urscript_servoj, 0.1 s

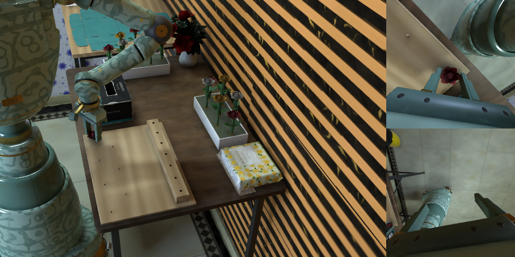R joints 63 67 -62 125 120 -118 95, 368 -298 283, 0 0 -100, 0 -100 0, 110. L joints 48 56 -117 129 44 -78 45, 151 231 30, -1 0 -100, -96 -27 1, 44. Torso joints 400. Base. Camera 1339 -184 1040, -64 45 -62, 55 83 4
servoj([1.1056, 1.1625, -1.0855, 2.1895, 2.0880, -2.0634, 1.6616]) # right
rq_move(0) # right
servoj([0.8316, 0.9694, -2.0447, 2.2520, 0.7723, -1.3667, 0.7786]) # left
rq_move(153) # left
set_torso([0.400])
set_base([0.000, 0.000, 0.0000])

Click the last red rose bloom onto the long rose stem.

servoj([0.8316, 0.9688, -2.0443, 2.2502, 0.7733, -1.3654, 0.7771]) # left
rq_move(178) # left
set_base([0.000, 0.000, 0.0002])
